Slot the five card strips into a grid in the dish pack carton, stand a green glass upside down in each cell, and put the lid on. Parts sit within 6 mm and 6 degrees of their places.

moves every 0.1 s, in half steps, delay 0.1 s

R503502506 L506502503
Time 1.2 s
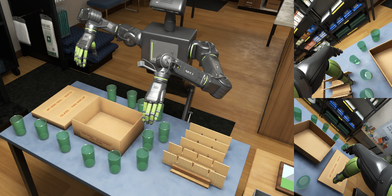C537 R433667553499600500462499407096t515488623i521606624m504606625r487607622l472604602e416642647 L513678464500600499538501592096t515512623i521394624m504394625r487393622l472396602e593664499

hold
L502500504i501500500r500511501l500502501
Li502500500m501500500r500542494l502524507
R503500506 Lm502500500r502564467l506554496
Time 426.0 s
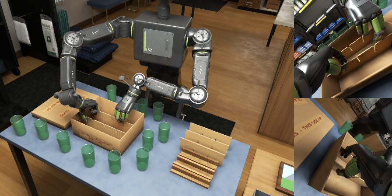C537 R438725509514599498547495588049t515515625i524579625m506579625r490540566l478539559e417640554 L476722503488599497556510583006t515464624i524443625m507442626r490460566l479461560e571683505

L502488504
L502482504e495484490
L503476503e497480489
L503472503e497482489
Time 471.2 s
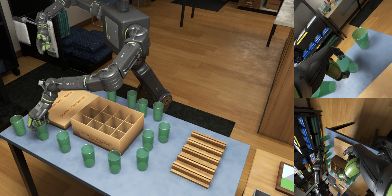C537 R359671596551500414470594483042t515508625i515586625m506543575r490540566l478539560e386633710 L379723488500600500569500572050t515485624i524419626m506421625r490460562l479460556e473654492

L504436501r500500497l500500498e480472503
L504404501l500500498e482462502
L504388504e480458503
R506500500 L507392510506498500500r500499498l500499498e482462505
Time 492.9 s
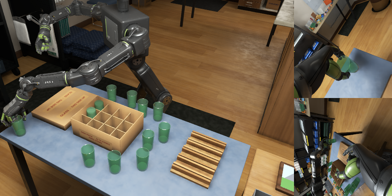C537 R359671596551500414451582471043t515507624i515586625m506543574r490540566l478539560e390651714 L347723494501600500585499552053t515488625i524420626m506420625r490460566l479461559e447660512

Lt501484498i499504499m500503499r500500497l500499498
Lt502473495i499508498m500506497l501500497
L509494517t501476496i499510499m500508498r500500497l501500497
L507484515t502474495i499516498m500514497r500500497l501499498
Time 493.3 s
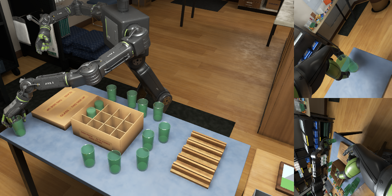C537 R359671596551500414450582471043t515507624i515586625m506543574r490540566l478539560e390651714 L347724493501600500586499552049t515485624i524420625m506422625r490460564l479461558e447660512

L507466515t502475495r500500497l500500498
L507430513499502501500r500500497l500500498e476470516
L507398513r500500497l500500498e476454511
L507384515501502501500e476452513
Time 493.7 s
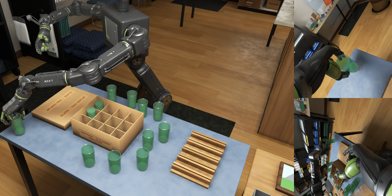C537 R359671596551500414451582471043t515507624i515586625m506543574r490540566l478539560e390651714 L347718493501600500585499552048t514485624i525421626m506423625r490460561l479461555e448656510

R506502500 L512390522507500501500r500499497l500499498e478458515
R510506490 L528414537523496505500e499474499
R515508481 L547442555541490509500
R521510475 L561464563555482511500t503474494r499499499l500499499
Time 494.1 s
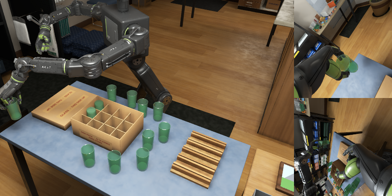C537 R360672594551500414451582471043t515507624i515586625m506543574r490540566l478539560e390652713 L350694498498599511583496555048t514485624i525421626m506423625r491459557l479460552e456646501

R523514470e469522460 L571476567563478512500
R523514470e469524457 L575482569567476514500
R522512471 L573482572567476514500r500499499l500499499
R522514471 L573484574568476512500e562540481
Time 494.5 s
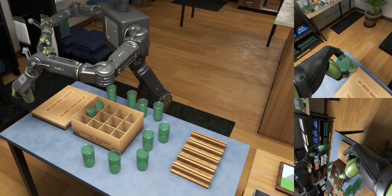C537 R363674589551500414450582471043t515507624i515586625m506543574r490540566l478539560e388653710 L363688512486587548576479561048t515485624i525421626m506423625r490458557l478459552e469651494

R520514473 L573486574568478512500
R522516471 L573486574568478512500
R520514470 L573486577567476514500
R523510470 L569490579567476514500
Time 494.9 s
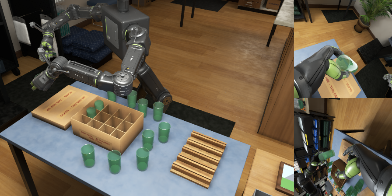C537 R367677582551500414450582471043t515507624i515586625m506543574r490540566l478539560e385657706 L377683529468552579569456557048t515485624i525421626m506423625r490457556l478458551e488659489

R522506471 L559492578565478512500
R516504477500500500500 L533496567554482510500
R512502484 L510500553537488507500
R507502493 L501502531521494504500
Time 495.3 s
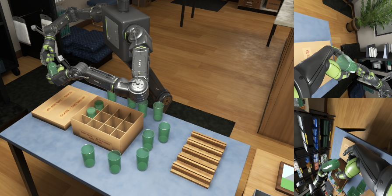C537 R372678575551500414451582471043t515507624i515586625m506543574r490540566l478539560e382659701 L388679546450506587566437542048t515485624i525421626m506423625r490457556l478458551e503669491

hold
L503500506
hold
hold
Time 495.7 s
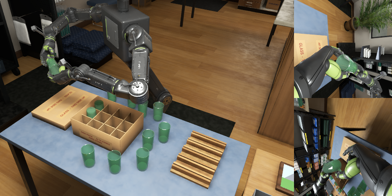C537 R372678574551500414451582471043t515507624i515586625m506543574r490540566l478539560e382659700 L388678548449500586565435539048t514485624i525421626m506423625r490457556l478458551e503670491

hold
L503502506
hold
L504502507t504474495
hold
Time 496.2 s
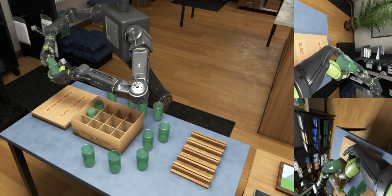C537 R372678575551500414451582471043t515507624i515586625m506543574r490540566l478539560e382659700 L388679549449500586565435539048t515485624i525421626m506423625r490457556l478458551e503670491

hold
L503500503
B500500502
B498499508
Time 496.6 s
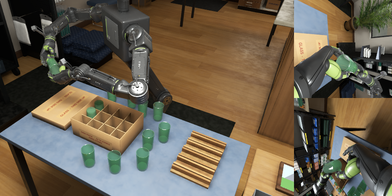C537 R372678575551500414451582471043t515507624i515586625m506543574r490540566l478539560e381659700 L388679549449500586565435539048t515485624i525421626m506423625r490457556l478458551e503670491

B496497518
B495496528
B494495536
B492493544
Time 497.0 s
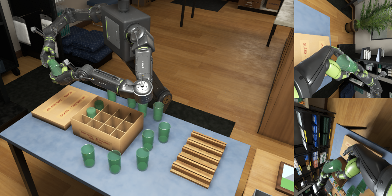C537 R376678569557500418453582468043t515507624i515586625m506543574r490540566l478539560e376659695 L393679545444500583563435543048t515485624i525421626m506423625r490457556l478458551e514670496

B491492552
B490491559
B488490564
B487489569
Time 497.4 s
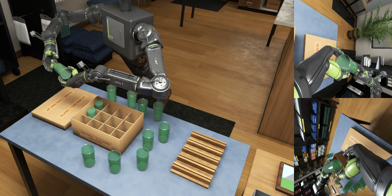C537 R385678559568500426458582461043t515507624i515586625m506543574r490540566l478539560e368659684 L406679537432500574556435551048t515485624i525421626m506423625r490457556l478458551e530670505

B487489574
B487488577
B486488580
B486488580
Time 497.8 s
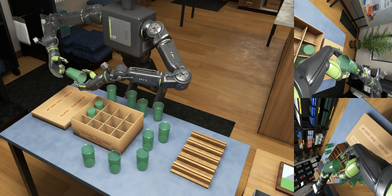C537 R405678545584500446469582452043t515507624i515586625m506543574r490540566l478539560e356659658 L431679528416500554541435564048t515485624i525421626m506423625r490457556l478458551e562670532

B486488580
B486488578
B487488576
B487488572
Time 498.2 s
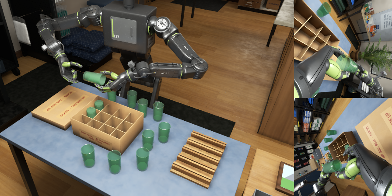C537 R424678536594500465480582446043t515507624i515586625m506543574r490540566l478539560e352659640 L453679526406500535527435571048t515485624i525421626m506423625r490457556l478458551e578670554

B486489570
B487491564
B490493556
L510504495 B492493548
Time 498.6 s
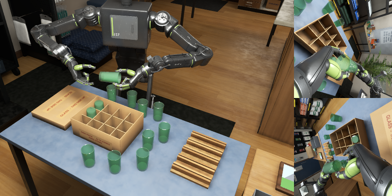C537 R443678533599500486492582443043t515507624i515586625m506543574r490540566l478539560e353660617 L473678530401501514511435575048t515485624i525421626m506423625r490457556l478458551e591670583

B494494539
B495495531
Lt503473494i497515497m500512497 B497496523
B498497514
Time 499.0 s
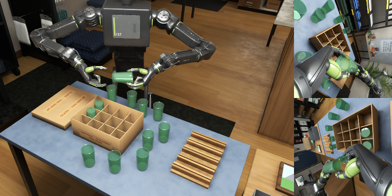C537 R456678532600500498499582443043t515507624i515586625m506543574r490540566l478539560e356660604 L486679533400500502501435576048t515485624i525421626m506423625r490457556l478458551e596670601

hold
hold
hold
R504500504
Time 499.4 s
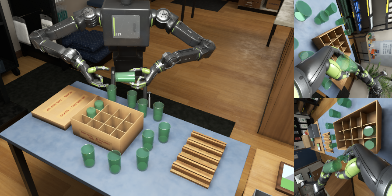C537 R458678532600500501500582443043t515507624i515586625m506543574r490540566l478539560e356660601 L489679533400500499499435576048t515485624i523421625m506423625r490457556l478458551e597670604

hold
hold
R507500504
R516502507
R527502509500502497500
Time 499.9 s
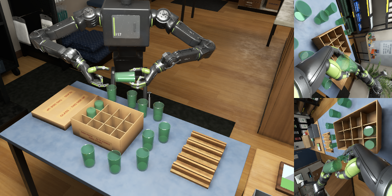C537 R459678533600500501500582443043t515507624i515586625m506543574r490540566l478539560e357661601 L489679533400500499499435576048t515485624i523421625m506423625r490457556l478458551e597670604

R541502512500502494500
R551502513t500506500i500494500
R550502509t500512500i500488500
R541502506500502500500i500488500 L503502503
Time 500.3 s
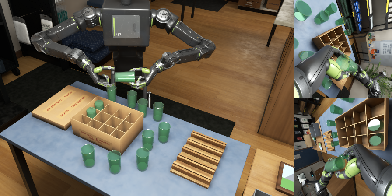C537 R468678534600497500502582443035t515512624i515580625m506543574r490540566l478539560e360663596 L489679533400500499499435576048t515485624i523421625m506423625r490457556l478458551e597670604

R526504505t500510500i500489500 L503504503t502473494
R513504507t500501500i501496500 L502506504
R509506505t501511499i502486498m500500498r500500498l501500498 L499506504
R509506505t502521496i503477495m500500497r500500497 L499508504t501480497i499511499m500509498
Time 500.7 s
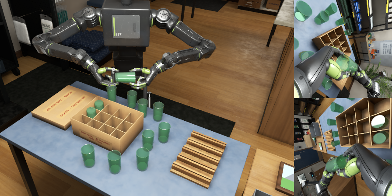C537 R470679534600497499502582443029t515515625i515576626m506543574r490540566l479539559e362664595 L489679533400500499499435576048t515485624i523421625m506423625r490457556l478458551e597670604

R509506505t502525494i503475493m500500497l501500497 L502508504t501493500i500504500m500503500
R507506507t502528493i503473492m500500497r500500497 L502508504t500501500i500499500m500499500
R507506507m500500497r500500497l501500497 L500508503t500503500i500497500m500497500
R506506506m500500497 L500508503t500504500i500495500m500495500
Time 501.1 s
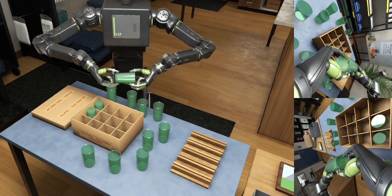C537 R471681534600497499502582442027t515517624i514575625m506544570r490540562l479539556e362665595 L489681533400500499499435576052t515488625i524420625m506422625r490457556l478458551e597671605

R506506506i504473493m500500497r500500497l500500498 L503508503t500514500i500484500m500484500r500500503l500502503
R502506504m500500497l500500498 L507508501t500512500i500489500m500486500r500501504l500501503
R489504503 L520506502t500508500m500491500r500502507l501502506
R475502501500500503500t502526494m500500497r500501498l500501498 L533506501501500496500t500501500r500501504l500501503
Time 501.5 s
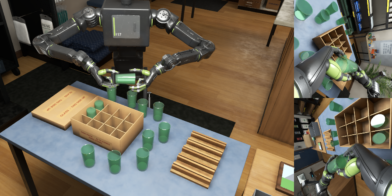C537 R470682534600497499502582443027t515517624i514575625m506544567r490540559l479539554e362665595 L489682533400500499499435576077t515499625i524407626m506408625r490458559l478459553e597671605

R460500490502502518500 L549512486504496482500i500501500r500500504l501502503
R451500476505506538500 L561520467506494464500m500501500r500500502l501501503
R449500463508508552500m500501498r500501499l500501499 L564528450510492449500r500500502
R451502453510508562500 L563534439514490439500r500500502
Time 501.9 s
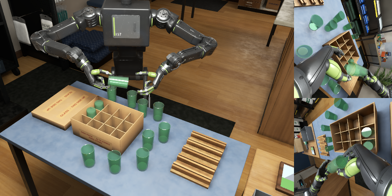C537 R460683529599517496484582445027t515517624i514575625m506544564r490541558l479540552e359660596 L500686528402519496484434573077t515499625i524408626m506407625r490459564l479461558e599666606

R452500449510510568500e537450438 L562534435512488435500l500500501
R452500449510510568500r499501499l500501499e545446435 L559534435512488435500r500501501
R453500450510510568500e559454432 L558536436512488435500
R456502450509510569500e569460433 L556536438514488433500
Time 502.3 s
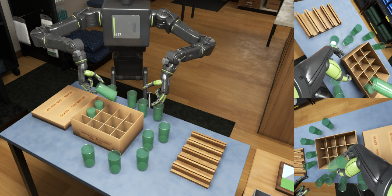C537 R446685516574567493438564455028t515517624i514575625m506545563r490542556l478542551e369647581 L515696511427568493444446563076t515499625i524408626m506408625r490460566l479461559e591659589

R456504450510510570500e573460437 L555538436514488433500
R458506449510510570500e583460441 L553540435512488432500e396472409
R459512453509510569500 L551546438512488432500
R466512457509510566500 L545540441511490436500
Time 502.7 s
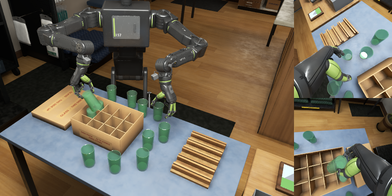C537 R436687505536593495413532463028t515517624i514575625m506545563r490542556l478542551e382640571 L527704498464593496420472554076t515499625i524408626m506408625r490460566l479461559e579655577

R479526472509510555500 L530548465511492447500
R495524490504506540500 L515538484506494462500
R501516501501502523500 L504524498501496479500
hold
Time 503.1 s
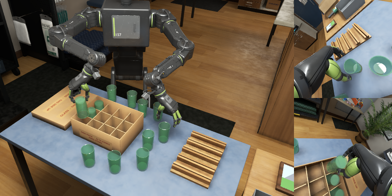C537 R430692500500600499405500469028t515517624i514575625m506545563r490542556l478542551e400637563 L534713490499600502412499547076t515499625i524408626m506408625r490460566l479461559e559654567

hold
hold
hold
hold
